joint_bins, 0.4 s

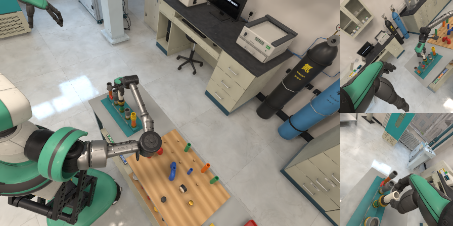R joints 75 63 -66 106 91 -63 -9, 497 -186 228, 0 2 -100, 65 76 1, 17, tips 15 30 124, 23 62 125, 6 62 125, -10 42 56, -22 42 51. L joints 103 23 -33 72 80 -114 -3, 480 133 565, 0 0 -100, -62 78 0, 96, tips 15 12 123, 21 -106 124, 4 -106 125, -13 -107 122, -28 -104 102. Torso joints 332. Base. Camera -155 -541 1111, 57 4 -82, 27 -95 15

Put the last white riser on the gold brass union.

125 128 127 128 126 132 127 8 128 128 128 128 128 128 128 128 128 128 128 128 128 128 128 128 128 128 128 128 128 128 255 128 128 128 128 128 128 128 128 128 128 128 128 128 128 128 128 128 128 128
